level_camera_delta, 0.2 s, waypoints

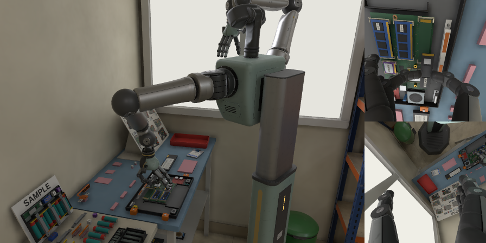R 256 186 1604, 0 100 0, -70 0 -71, 126, tips 0 -75 145, 23 74 147, 0 74 147, -23 74 147. L -148 757 1241, 5 100 -1, -96 5 27, 16, tips 0 19 129, 23 -91 138, 0 -14 131, -23 -91 137. Base. Camera 790, 0 34 94, 100 0 0

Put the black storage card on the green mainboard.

R500500500 L497501465500500500485t500495498i500500500m500507497r500500500 B500500500
